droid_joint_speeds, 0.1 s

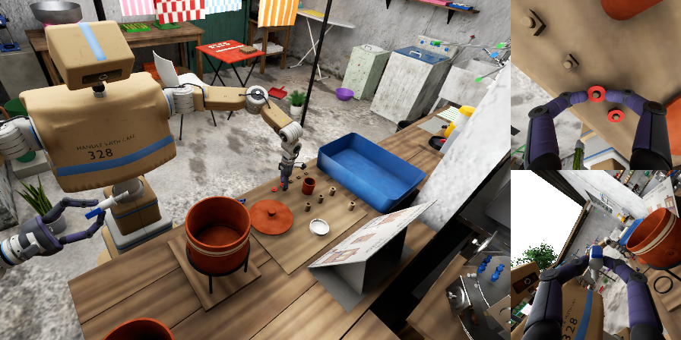R joints 90 58 -104 96 28 51 -111, 430 -137 386, 0 98 17, 50 15 -86, 14, tips 0 -15 145, 0 15 146. L joints 98 66 -124 63 -65 15 -125, 351 604 16, 0 0 -100, 82 -57 0, 23, tips 0 21 130, 0 -18 131. Torso joints 480. Base. Camera 970 -132 907, -57 50 -65, 60 79 9

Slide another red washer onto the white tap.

[0.00, 0.00, 0.00, 0.00, 0.00, 0.00, 0.00, 1.00, 0.000, 0.000, 0.000, 0.000, 0.000, 0.000, 0.00, -0.01, 0.00, -0.01, 0.00, 0.01, 0.00, 0.88, 0.000, 0.000, 0.000, 0.000, 0.000, 0.000, 0.000, 0.000, 0.000, 0.00]
